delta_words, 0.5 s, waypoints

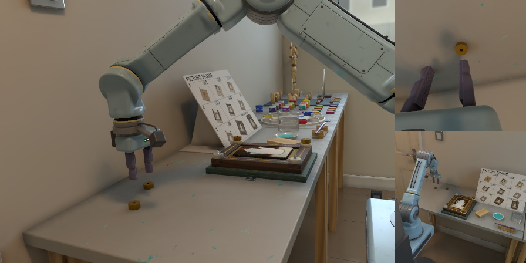R -151 222 675, 0 100 -1, -53 -1 -85, 42. Base. Camera 304, -1 20 98, 100 7 0

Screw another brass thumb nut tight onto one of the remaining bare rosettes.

R left 14 down 20 near 8 ccw 7 B500500500
